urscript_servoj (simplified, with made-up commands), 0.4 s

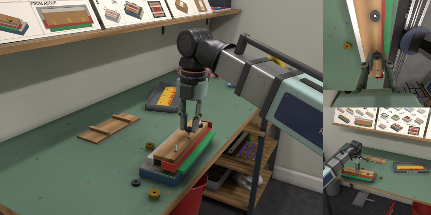R joints 18 105 56 56 0 -105 -113, 574 -175 106, 0 0 -100, -100 -8 0, 21. Torso joints 495. Base. Camera 235 565 469, 47 -81 -36, -86 -51 3
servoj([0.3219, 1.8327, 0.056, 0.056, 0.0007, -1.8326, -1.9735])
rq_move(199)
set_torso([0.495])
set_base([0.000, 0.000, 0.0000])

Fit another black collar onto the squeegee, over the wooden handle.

servoj([0.3219, 1.8156, 0.054, 0.054, 0.0007, -1.8150, -1.9736])
rq_move(215)
